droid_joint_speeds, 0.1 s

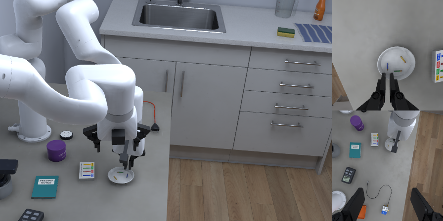R joints 30 -26 -8 135 17 65 -79, 383 -138 1089, -1 35 -94, 100 8 1, 89. L joints 50 11 -16 136 6 34 -70, 420 89 858, 0 0 -100, -98 17 0, 8. Camera 401 -1117 1787, 9 85 -51, 100 -7 7

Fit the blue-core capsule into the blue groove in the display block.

[0.00, 0.00, 0.00, 0.00, 0.00, 0.00, 0.00, 0.00, 0.02, 0.04, 0.03, -0.03, 0.01, -0.01, 0.04, 0.90]
